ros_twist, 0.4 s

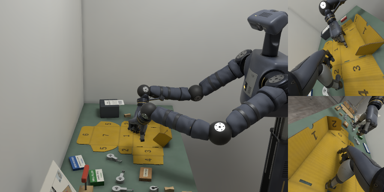R 612 -104 862, 3 1 -100, 5 100 1, 75, tips 15 -16 121, 15 105 124, 6 44 74, -10 40 66, -21 39 60. L 641 94 930, 9 -5 -99, -30 95 -7, 31, tips 16 -15 108, 16 -79 108, 6 -44 75, -10 -40 66, -21 -39 60. Base. Camera 678 1526 1678, -3 -94 -35, -100 2 4

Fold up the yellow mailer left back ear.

right_twist: {linear: {x: 0.000, y: 0.000, z: 0.000}, angular: {x: 0.00, y: 0.00, z: 0.00}}
right_gripper: {position: 0.060}
right_thumb: {thumb_x: 0.000, thumb_y: 0.000, thumb_z: 0.000}
right_index: {index_x: 0.000, index_y: 0.000, index_z: 0.000}
right_middle: {middle_x: 0.000, middle_y: 0.000, middle_z: 0.000}
right_ring: {ring_x: 0.000, ring_y: 0.000, ring_z: 0.000}
right_little: {little_x: 0.000, little_y: 0.000, little_z: 0.000}
left_twist: {linear: {x: 0.131, y: 0.012, z: -0.113}, angular: {x: -0.06, y: -0.15, z: 0.02}}
left_gripper: {position: 0.031}
left_thumb: {thumb_x: 0.000, thumb_y: 0.000, thumb_z: 0.000}
left_index: {index_x: 0.000, index_y: 0.000, index_z: 0.000}
left_middle: {middle_x: 0.000, middle_y: 0.000, middle_z: 0.000}
left_ring: {ring_x: 0.000, ring_y: 0.000, ring_z: 0.000}
left_little: {little_x: 0.000, little_y: 0.000, little_z: 0.000}
cmd_vel: {linear: {x: 0.000, y: 0.000}, angular: {z: 0.000}}
